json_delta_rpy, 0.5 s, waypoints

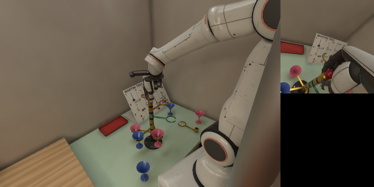R 515 -18 355, -1 0 -100, 92 -39 0, 22, tips 21 45 176, 35 89 179, 8 89 178, -14 61 79, -31 59 72. Base. Camera -106 367 790, 78 -41 -48, -51 -86 -9

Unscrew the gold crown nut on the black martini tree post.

{"arm": {"position": {"x": -2.7, "y": -0.7, "z": 0.0}, "rotation": {"roll": 0.4, "pitch": -0.4, "yaw": 19.4}, "grip": 0.05, "thumb": {"thumb_x": 0.0, "thumb_y": 15.0, "thumb_z": -4.0}, "index": {"index_x": -2.2, "index_y": -10.9, "index_z": -3.5}, "middle": {"middle_x": 0.0, "middle_y": -8.3, "middle_z": -3.2}, "ring": {"ring_x": -0.2, "ring_y": 0.4, "ring_z": -0.3}, "little": {"little_x": 0.7, "little_y": -0.4, "little_z": 0.3}}, "base": {"forward": 0.0, "left": 0.3, "turn_left": 0.0}}
